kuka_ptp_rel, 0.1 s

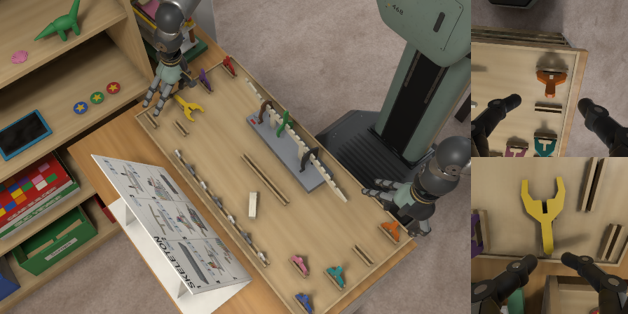R joints 100 42 -117 68 -72 10 106, 638 -396 74, 6 -5 -100, 98 20 5, 27, tips 0 -23 145, 23 103 129, 0 21 146, -23 102 129. L joints 117 65 -120 126 -75 3 59, 440 313 123, 9 -4 -100, 0 100 -4, 66, tips 0 43 145, 23 -102 130, 0 -41 147, -23 -102 129. Torso joints 683. Base. Camera 971 438 1258, -25 -40 -88, -79 61 -5

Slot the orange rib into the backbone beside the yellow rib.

R: PTP_REL {A1 -0.35, A2 -0.22, A3 0.01, A4 -0.31, A5 0.25, A6 -0.05, A7 -0.01}
R: GRIP(25.1)
R: SET_thumb({thumb_x 0.0, thumb_y 1.2, thumb_z -0.1})
R: SET_middle({middle_x 0.0, middle_y -2.6, middle_z -0.1})
R: SET_ring({ring_x 0.0, ring_y -1.1, ring_z 1.1})
L: GRIP(66.7)
